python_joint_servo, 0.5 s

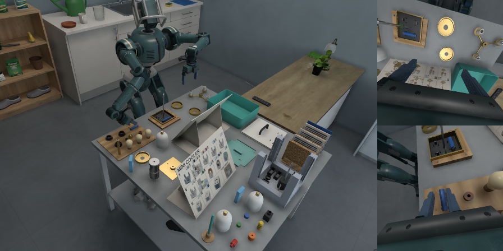R joints 90 14 126 79 -99 -101 1, 368 -418 67, -1 72 -70, 100 0 -1, 29. L joints 105 10 -92 78 -76 94 -112, 477 -7 284, 0 0 -100, 0 100 0, 110. Torso joints 366. Base. Camera 1523 -1225 1193, -50 59 -63, 72 68 8
right.servo_j([1.578, 0.241, 2.194, 1.370, -1.721, -1.760, 0.014])
right.gripper.move(0.029)
left.servo_j([1.825, 0.178, -1.602, 1.368, -1.328, 1.634, -1.948])
left.gripper.move(0.110)
torso.move(0.366)
base.move(0.000, 0.000, 0.000)

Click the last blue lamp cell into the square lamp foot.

right.servo_j([1.481, 0.271, 2.244, 1.273, -1.668, -1.722, 0.036])
